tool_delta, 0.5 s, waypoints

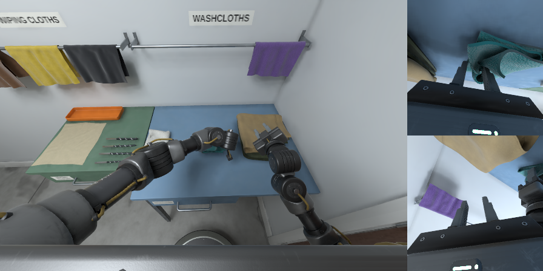R 252 482 434, -3 31 95, -73 65 -23, 33. L 90 651 505, -7 78 63, -100 -3 -8, 35. Base. Head 0 50. Camera 1486, 0 77 64, 100 0 0

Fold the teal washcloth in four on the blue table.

R500500500 L493484470513495489505 B500500500
